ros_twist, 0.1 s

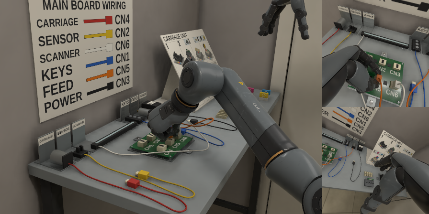R 504 11 311, 0 0 -100, 100 0 0, 96, tips 17 -13 122, 29 106 124, 6 107 125, -18 107 121. L 641 289 50, 32 -55 -77, -54 -78 33, 1, tips 7 -31 123, 24 -52 123, 6 -45 63, -14 -43 56. Base. Camera 48 827 378, 72 -62 -31, -65 -76 3

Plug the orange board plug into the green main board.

right_twist: {linear: {x: 0.000, y: 0.000, z: 0.000}, angular: {x: 0.00, y: 0.00, z: 0.00}}
right_gripper: {position: 0.096}
right_thumb: {thumb_x: 0.000, thumb_y: 0.000, thumb_z: 0.000}
right_index: {index_x: 0.000, index_y: 0.000, index_z: 0.000}
right_middle: {middle_x: 0.000, middle_y: 0.000, middle_z: 0.000}
right_ring: {ring_x: 0.000, ring_y: 0.000, ring_z: 0.000}
left_twist: {linear: {x: -0.003, y: 0.000, z: 0.027}, angular: {x: -0.01, y: 0.04, z: 0.00}}
left_gripper: {position: 0.000}
left_thumb: {thumb_x: 0.000, thumb_y: 0.000, thumb_z: 0.000}
left_index: {index_x: 0.000, index_y: 0.000, index_z: 0.000}
left_middle: {middle_x: 0.000, middle_y: 0.000, middle_z: 0.000}
left_ring: {ring_x: 0.000, ring_y: 0.000, ring_z: 0.000}
cmd_vel: {linear: {x: 0.000, y: 0.000}, angular: {z: 0.00}}
